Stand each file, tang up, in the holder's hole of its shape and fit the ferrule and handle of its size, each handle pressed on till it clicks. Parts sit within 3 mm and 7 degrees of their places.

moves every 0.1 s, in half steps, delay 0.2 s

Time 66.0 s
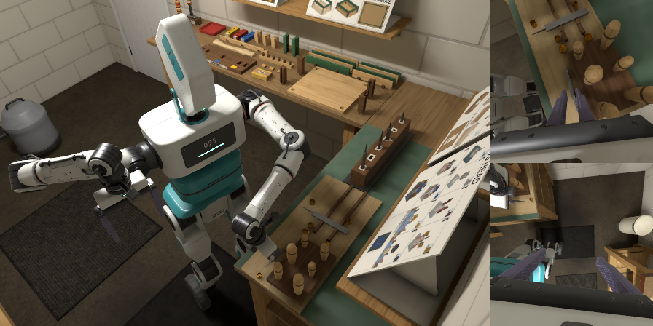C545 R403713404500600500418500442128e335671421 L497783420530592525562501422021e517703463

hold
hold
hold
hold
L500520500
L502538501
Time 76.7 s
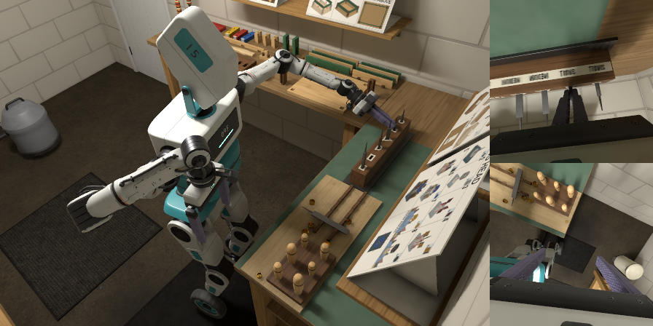C545 R457713404500600500456500410128e388671387 L632771557569540440566500575019e518716615

hold
L486476510
L470450516502504497517
L461442505512516486500
L457448481518530476500
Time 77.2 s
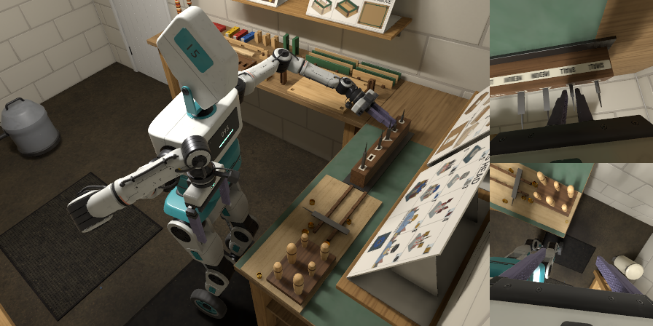C545 R457713404500600500456500410128e388671387 L629766558569540440566498575019e514713619

L459452468522538471500
L457456464525542469500
L457458464525542466500
L457462464523542465500
L455466463523542465500
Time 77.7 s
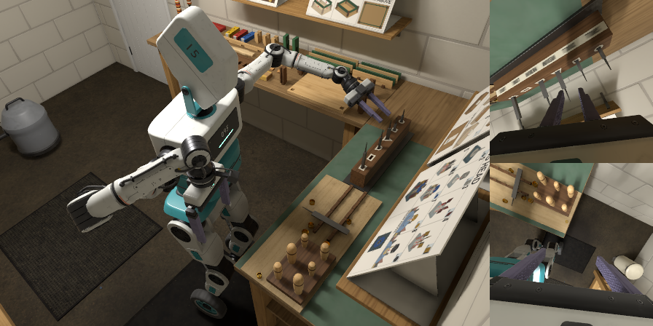C545 R457713404500600500456500410128e388671387 L617753551556537426582464545036e509711623

L454472467523540465500
L453476469523540465500
L451478470522540464500
L452482471520540463500
L452486471520540463500
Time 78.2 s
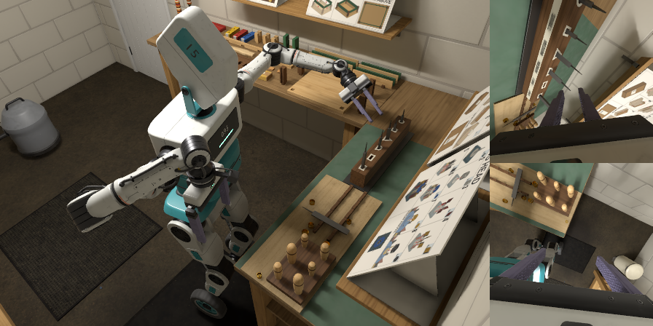C545 R457713404500600500456500410128e388671387 L604745542539539417573432501036e508710623

L452490468520540463500
L452496468519540464500
L453500466517542463500
L453504466517542463500
L454506465517542463500
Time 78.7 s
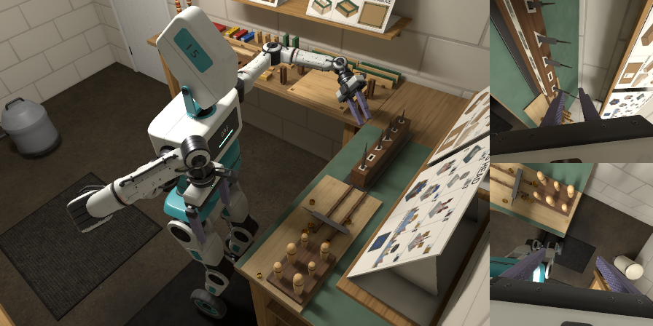C545 R457713404500600500456500410128e388671387 L591743533520545413538414465036e509710623

L454508465515542462500
L453514462513542463500
Re500500500 L454518460512544464500e519494486
L454520457512544464500
L457520457510544463500
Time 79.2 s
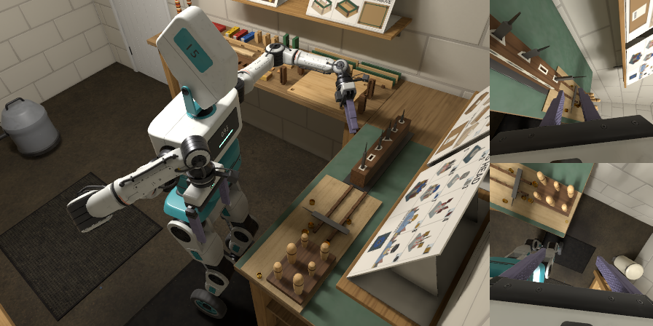C545 R457713405500600500456500410128e388671387 L578746523503553415488416447036e513709620

L453526455512544464500
L453526455510546463500
L454528453509546465500
L456530451508544467500
L456532451508546467500
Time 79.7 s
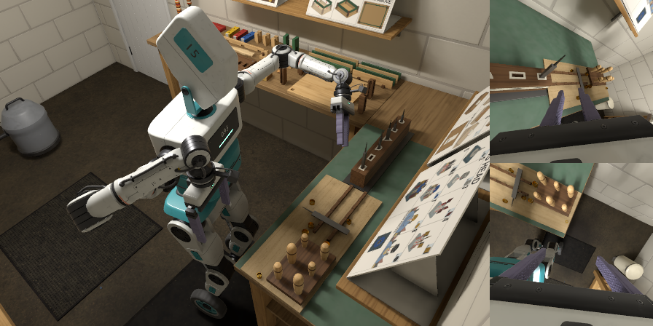C545 R457713404500600500456500410128e388671387 L566753510488563424439434455036e520710614

L456532454507546464500
L456532454507544464500
L458532455507544464500e532494463
L461532457509544465500
L465530462510544463500
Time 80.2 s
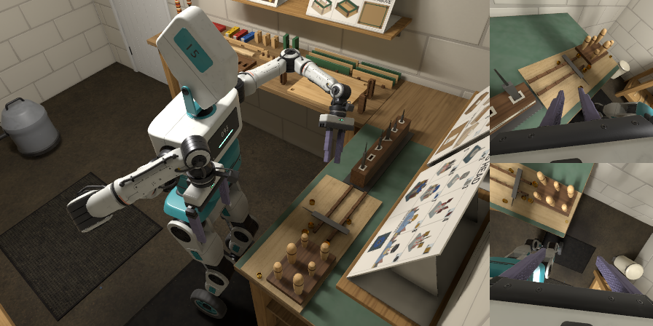C545 R457713404500600500456500410128e388671387 L554762497481574436408464486036e528710605

L470530466508544462500
L475528469508542462500
L478526471509542461500
L483522475509542461500
L488522478511542462500
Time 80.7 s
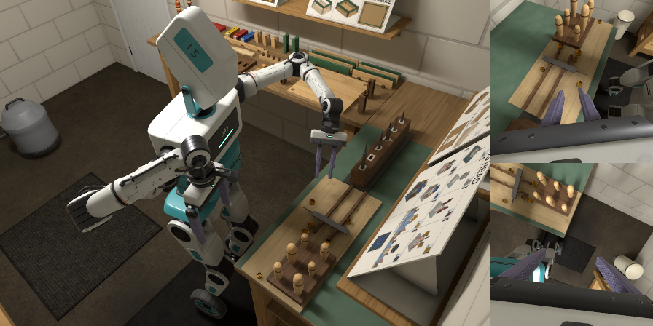C545 R457713404500600500456500410128e388671387 L546770487486586451403499525036e535709593

L492520480510542463500e517486456
L493518478510544463500e516486458
L494518479510544463500e514490457
L496518481512544464500e513490456
L499516480512544464500e511490454
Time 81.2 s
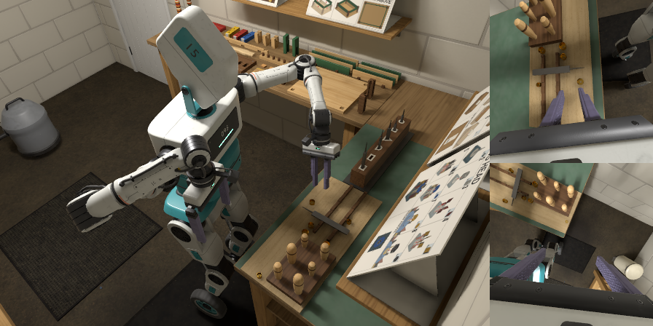C545 R457712404500600500456500410128e388670387 L543776481500593463426526563036e540706581

L497514479510544466500e509488458
L497512479510546466500
L497510479510546466500
L498510477510546466500
L497510476512546467500
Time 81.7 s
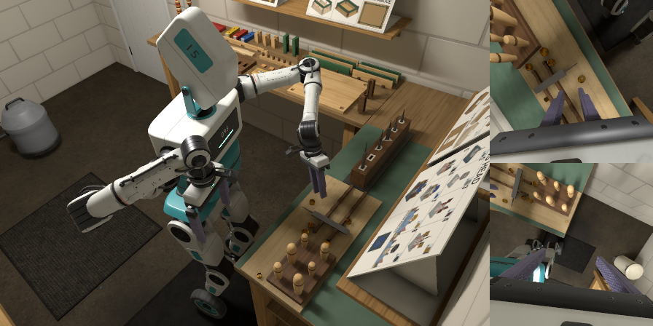C545 R457713404500600500456500410128e388671387 L543780476517594469471535589036e543703570

L495508475512546467500
L495506475512546467500
L493506474512546467500
L492504473512546467500
L490504472514546468500
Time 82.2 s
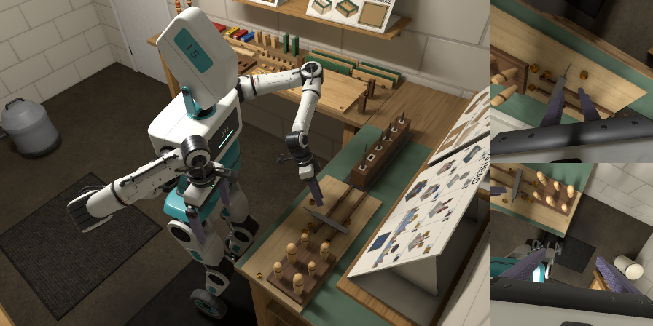C545 R457713404500600500456500410128e388671387 L542782469532589469523525594036e543701558

L490504472513544470500
L491504474510540473500e494484462
L493504481509532479500
L496502488506522484500
L497500493503512492500
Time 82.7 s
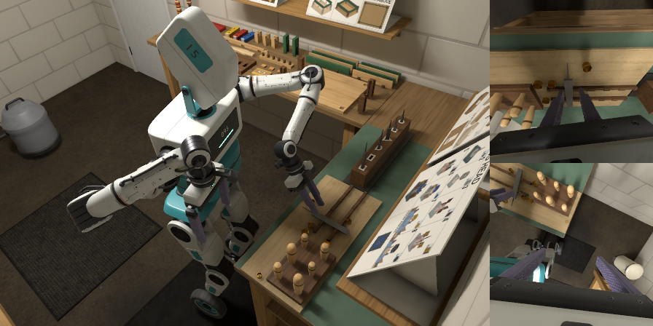C545 R457712404500600500456500410128e388671387 L539783462542583464561503579036e542697548

hold
hold
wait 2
L498518499
L499536497
L501538498
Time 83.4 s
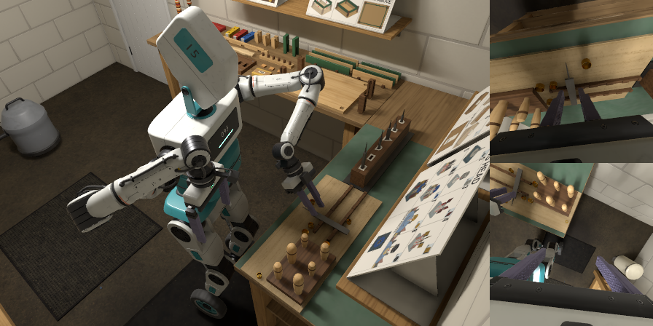C545 R457713404500600500456500410128e388671387 L539783461543582463566500576036e542698546

L500532500
L499518502
hold
L500500500
L500500500500500500464
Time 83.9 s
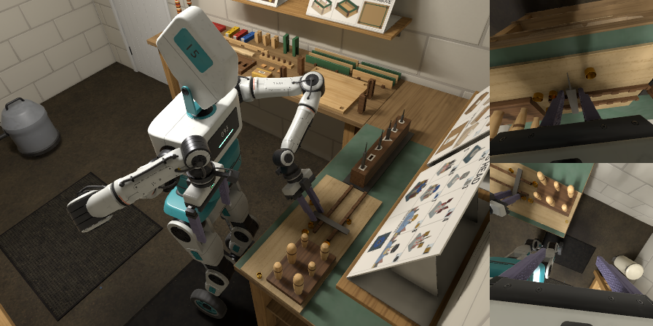C545 R457713404500600500456500410128e388671387 L539791461543582463565500576036e543702545

hold
hold
hold
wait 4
L504470498497498501500
L511440498493492503500
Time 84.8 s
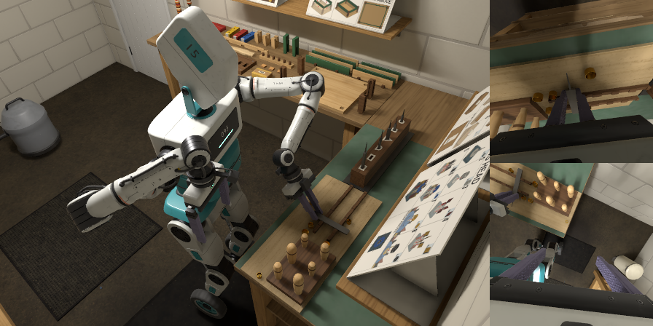C545 R457713404500600500456500410128e388671387 L539791461543582463565500576022e543702545

L530428498484478509500
L547432498475464517500
L557434497471458519500
L560436497469456518500
L560438497469456518500
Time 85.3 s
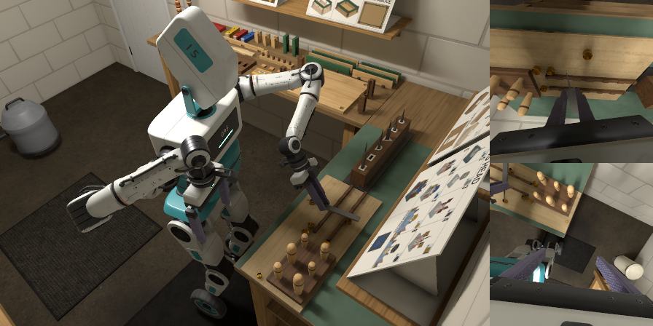C545 R457713404500600500456500410128e388671387 L548774460543581460544520587022e543697555

L560440497468456519500
L560440497468456519500
L559440498469456518500e497490522
L557438502469456518500e498494518
L557438504469456518500e498498521
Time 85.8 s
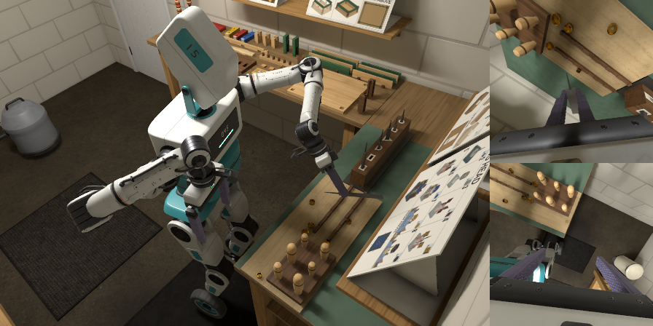C545 R457713404500600500456500410128e388671387 L565757460547577456499551586022e543696563

L559444513468456519500e497498522
L560446518466456518500
L557448523466458518500
L555452529468460519500
L555454537467460521500
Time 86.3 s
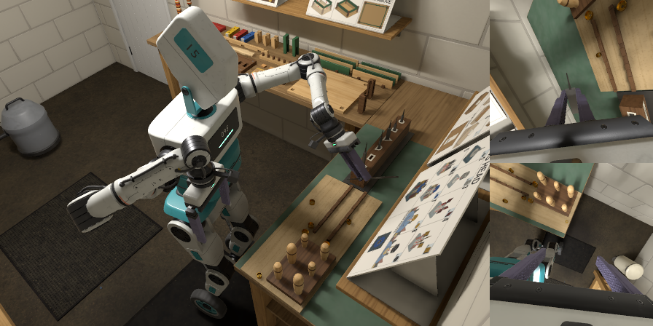C545 R457713404500600500456500410128e388671387 L580742463551572453456569557022e542696570

L554456541466460523500
L551460546464460522500
L547468553465460520500
L539476557467462521500
L532482560466462523500
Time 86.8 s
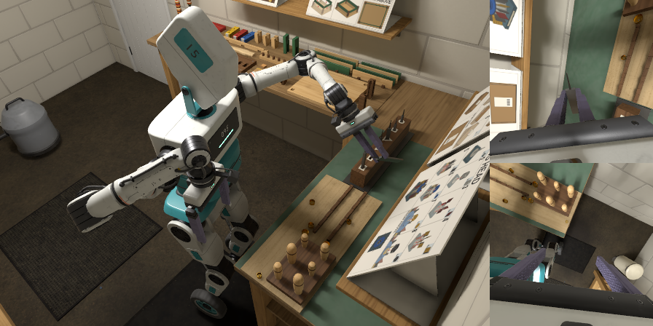C545 R457713404500600500456500410128e388671387 L595731476555567451427567511022e540699581

L526492563463462523500
L519500565463464523500e476514558
L512508568465464524500
L505516573465464524500
L499524574465464524500
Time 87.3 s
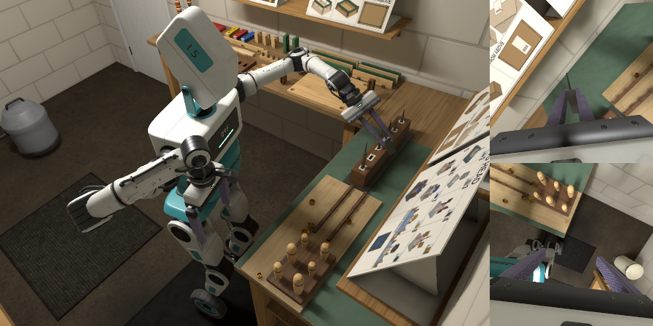C545 R457712404500600500456500410128e388671387 L601729493558563448418544463022e534703596

L496526574463466523500
L496526572466468523500
L495526566468470522500
L495530547477478516500
L498532528487486508500
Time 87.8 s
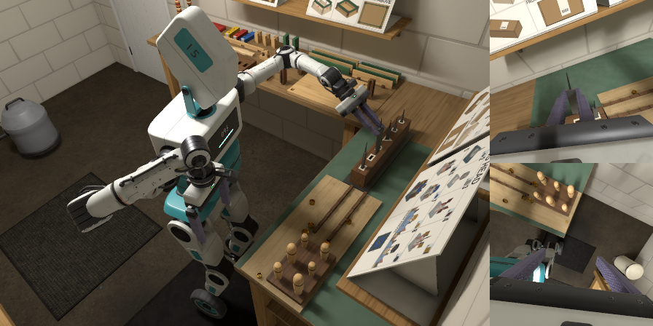C545 R457713405500600500456500410128e388671387 L600737513561558446430508429022e521709613

L499522512495494504500
hold
hold
L500498500500500500500
hold
hold
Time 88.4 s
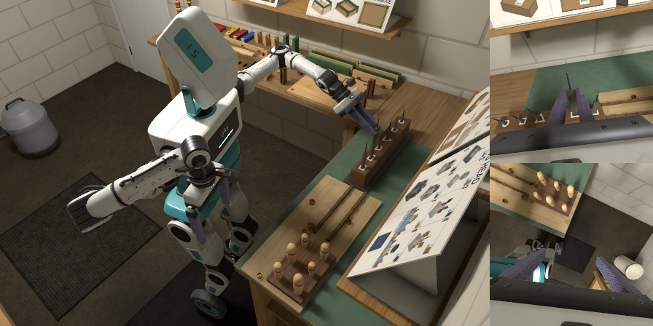C545 R457713404500600500456500410128e388671387 L600741517562558447435500424022e518710616

hold
L500500500
L500504500
L499508502
L499510502
L499510502
L500510500
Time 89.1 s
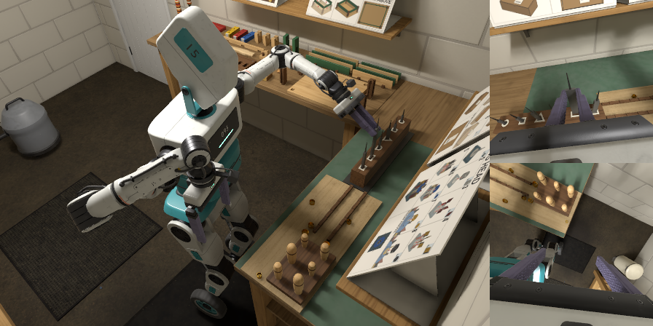C545 R457713404500600500456500410128e388671387 L600743517562557447435500424022e518710616

L500510500
L500506500
hold
hold
L498522499
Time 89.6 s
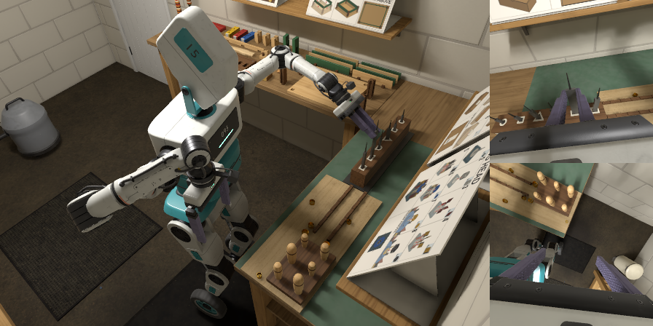C545 R457713404500600500456500410128e388671387 L600745517562557447435500424022e517710616

L498546499
L500558500
L500554500
L500544500
L500530500500500500511
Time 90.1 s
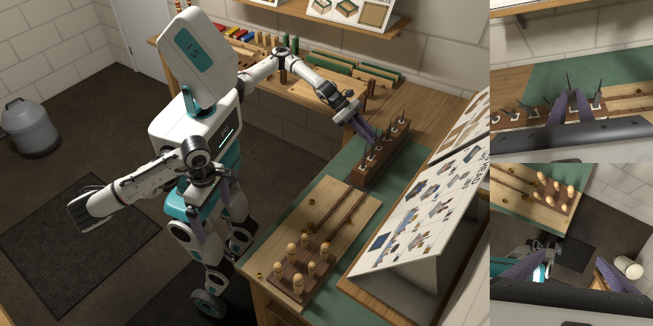C545 R457713404500600500456500410128e388671387 L600756517562557446434500424022e517713616

L500516500
hold
hold
hold
hold
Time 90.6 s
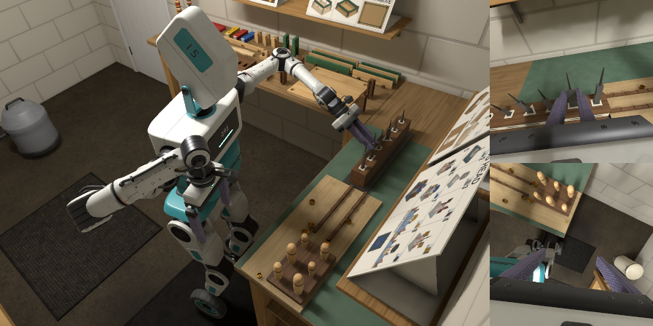C545 R457713404500600500456500410128e388671387 L600760517562557446434500425033e518713616

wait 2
L478484514501498503500
L454468522503498507500
L430470494512492518500
L413486457523486534500e555486453
L406496432529484543500e590480411
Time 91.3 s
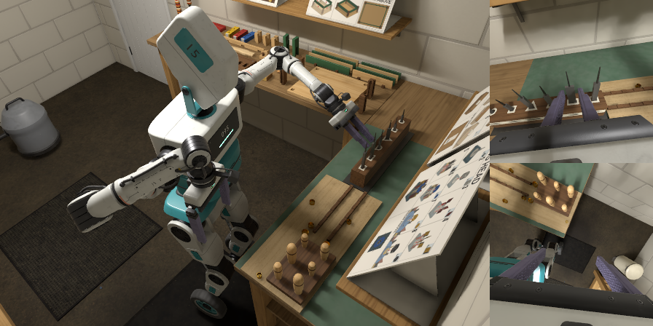C545 R457712405500600500456500410128e388671387 L593756520561561449436499423033e515712618

L400498426532482545500e597474379
L398498430532482545500e589466362
L406496435529484543500
L426496449524486533500
L447496465518490524500
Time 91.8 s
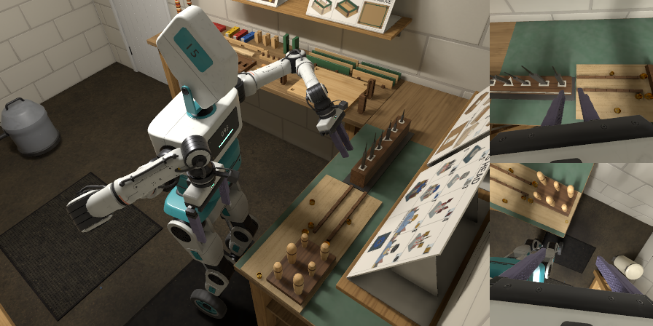C545 R457713404500600500456500410128e388671387 L567755502536590477450498413033e538704588

L472498481508496513500
hold
hold
hold
L500500500
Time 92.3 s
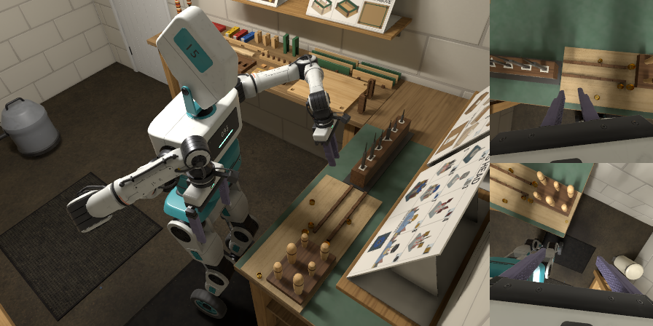C545 R457713404500600500456500410128e388671387 L558754495523597488455500410033e541702577

hold
B502500495
B506500482
L499500497 B511500464
R499502497 B516499449
B519499442
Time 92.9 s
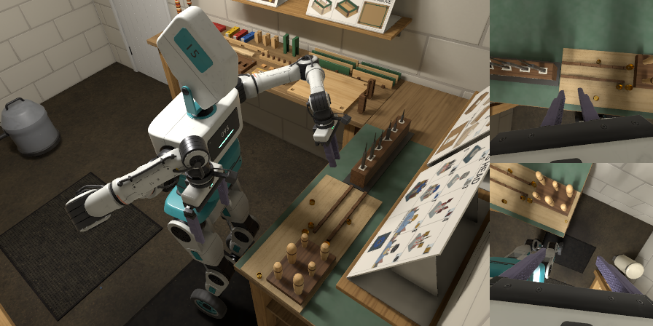C545 R454712403500600500452500412128e384671388 L558754490523596487452500412033e547702570

L499500497 B518499443
B515499451
B511500466
L501500503500500500500 B505500485
R502498501 L504500505
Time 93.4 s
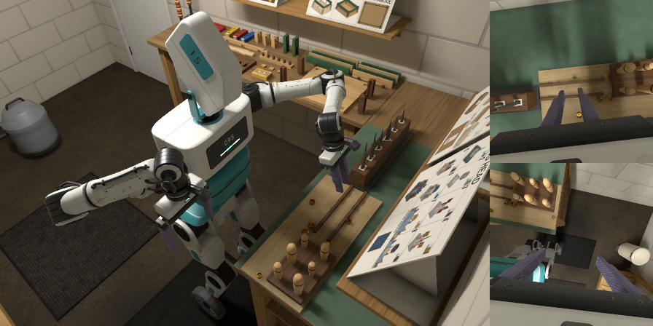C545 R440713395500600500436500423128e369671394 L559754459520597483435500424033e564702541

R501498503
hold
hold
hold
hold
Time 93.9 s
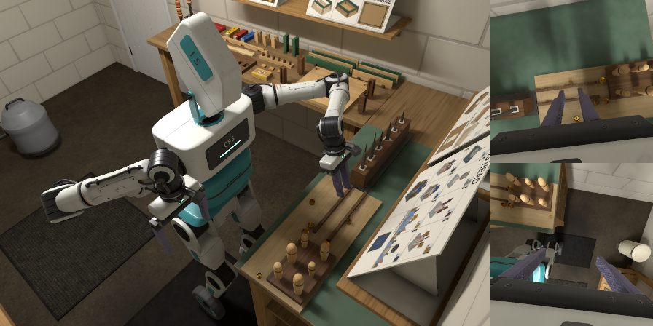C545 R439713394500600500435500424128e368671394 L559754457520597483434500424033e564702541

L473508494498508499491
L442516486497518498500
L415522480494524498500
L398526476494530498500
L389530472494534498500
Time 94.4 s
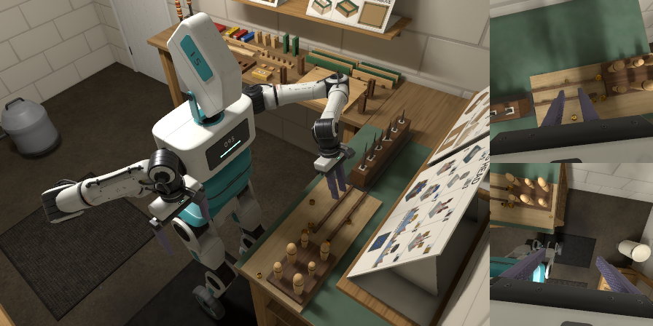C545 R439713394500600500435500424128e368671394 L551757455519596480428499431033e564704538

L388532466493534500500
L390534460491534499500
L394536454492536497500e483514424
L398534444492536497500e479514419
L402536435491536499500e471520421
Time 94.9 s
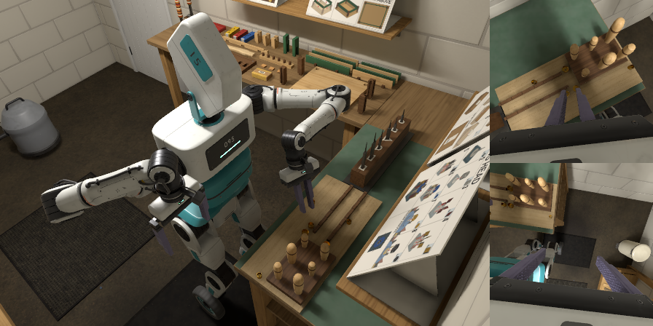C545 R439713394500600500435500424128e369671394 L521765446513594468410498457024e562708521

L410538426491538499500
L417536419491538499500
L426536412491536499500
L434536408491534499500
L444534407491532499500
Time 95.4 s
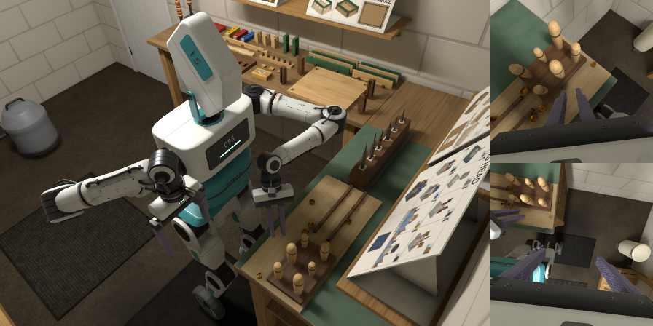C545 R439713394500600500435500424128e368670394 L496775426502591459400498491024e552715499

L454532414492528497500
L466524432494522498500
L477516451496516499500
L491506474
L500502493497502501500
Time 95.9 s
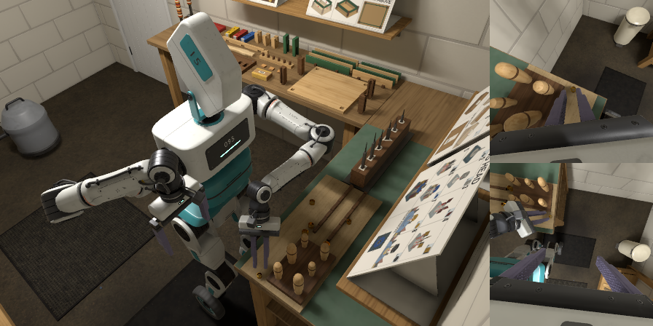C545 R439713394500600500435500424128e368671394 L482784404492589455401500517024e541720486

L504500498
L503500499
hold
hold
L502518501
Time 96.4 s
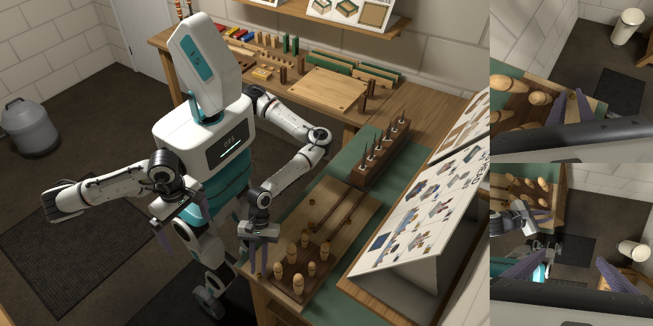C545 R439713394500600500435500424128e368671394 L482784402491588454402500519024e541720486

L502534501
L503536499
L501530498
L500518500500502500500
L499516502502502501476
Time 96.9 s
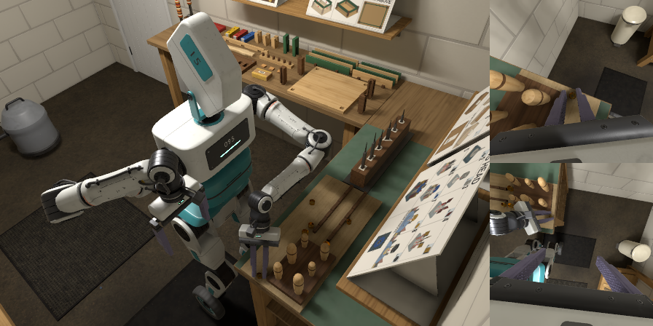C545 R439712394500600500435500424128e368671394 L482790402492588453402500519024e540724487

hold
hold
hold
hold
hold
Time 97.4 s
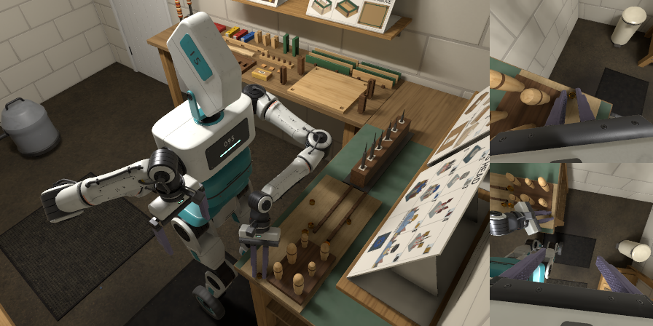C545 R439713395500600500435500424128e368671394 L482791402491588453402501519017e541724487

hold
hold
L498478499e502480497
L500446500
L509420508500498500500
L522418524500494500500
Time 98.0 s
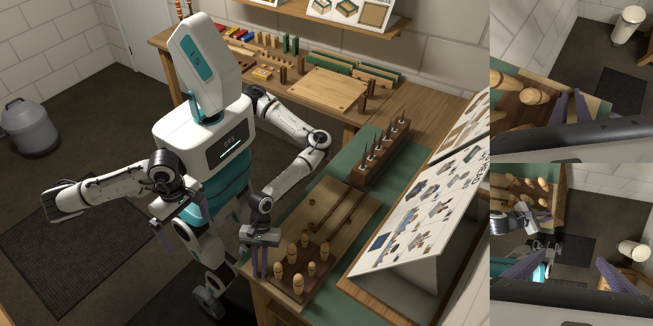C545 R439713394500600500435500424128e368671394 L482788402491588454402500520017e541720487

L547422545500490500500
L568428564500488500500
L577432575502486501500
L578432578503484499500
L576432577503484499500
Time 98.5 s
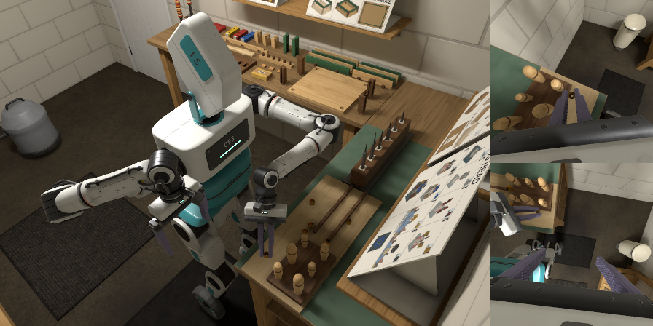C545 R439713394500600500435500424128e368671394 L494766414494588452401500512017e553710500

L577432575503484499500e537462589
L581434578501484498500e531462598
L581436580501484498500e525470603
L581442580502484501500e517480605
L584448583502484501500e507482608
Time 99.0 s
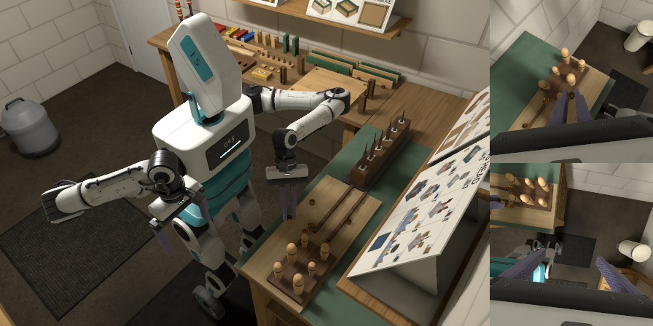C545 R439713394500600500435500424128e368671394 L515748435502588452400500496017e562700527

L586452584503484499500
L587456586501484498500
L590462589500484500500
L592468590502484501500
L592476590503484499500
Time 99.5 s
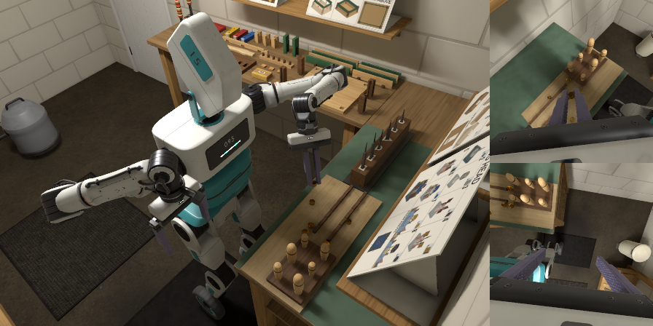C545 R439713394500600500435500424128e368671394 L538734458509588453402500482017e562699558

L592480590501482498500
L593482591500482500500
L592486592502484501500
L592486590503484499500
L592488590501484498500
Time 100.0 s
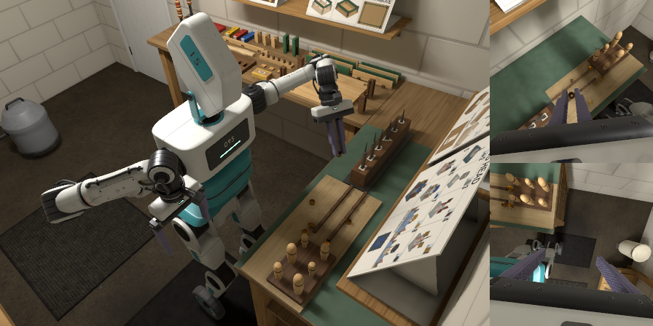C545 R439713394500600500435500424128e368671394 L563728483516588455406499467017e552704582

L592492590501484498500
L592498592501484498500
L592504592501484498500
L591510591500482500500
L592518590501482498500
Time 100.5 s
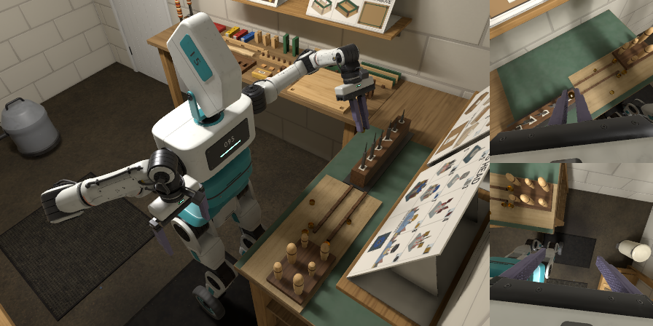C545 R439713394500600500435500424128e368671394 L588726509522588458412500453017e542706595

L592524590501484498500
L588530588501484498500
L588536588501482498500
L587542586501482498500
L586546584501484498500
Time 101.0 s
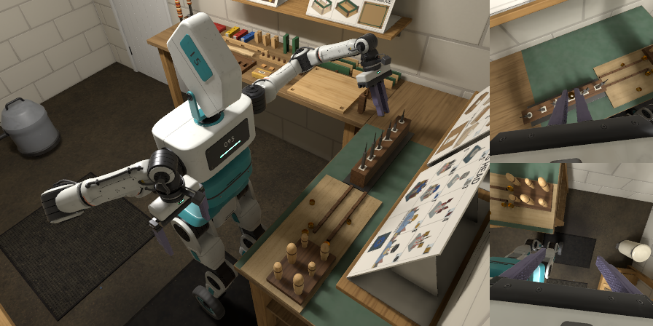C545 R439713394500600500435500424128e368671394 L612732534528588461420499440017e539707598

L586548584501484498500
L584548583501484498500
L582546579501484498500
L575544571501484498500
Re500500500 L555544551502488497500e522498474
